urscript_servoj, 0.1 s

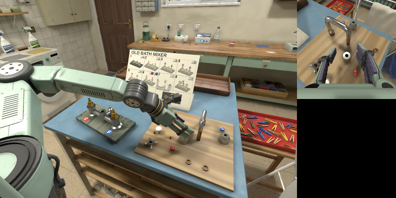R joints -59 106 86 136 98 40 -31, 644 -205 99, 39 -59 -71, -84 -55 0, 59. Torso joints 618. Base. Camera 216 -256 508, 76 35 -56, 40 -92 -4
servoj([-1.0376, 1.8553, 1.4976, 2.3799, 1.7024, 0.6950, -0.5426])
rq_move(131)
set_torso([0.618])
set_base([0.000, 0.000, 0.0000])

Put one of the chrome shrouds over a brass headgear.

servoj([-1.0257, 1.8391, 1.5352, 2.3870, 1.7606, 0.6911, -0.5789])
